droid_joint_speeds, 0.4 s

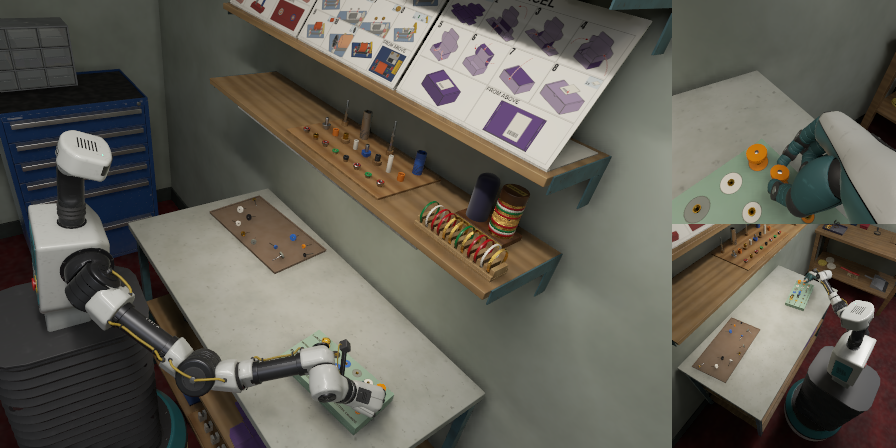R joints 52 47 56 47 -59 31, 628 -624 70, 44 37 -82, 68 -73 3, 5, tips 15 33 124, 16 62 125, 7 45 65, -10 42 57, -22 41 53. Torso joints 238. Base. Camera -10 -1207 1189, 49 66 -57, 85 -52 13

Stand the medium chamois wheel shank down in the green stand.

[-0.01, -0.01, -0.04, 0.01, 0.05, -0.03, 1.00, 0.000, 0.000, 0.000, 0.000, 0.000, 0.000, 0.000, 0.000, 0.000, 0.000, 0.000, 0.000, 0.000, 0.000, 0.000, 0.000, 0.000, 0.000, 0.000]
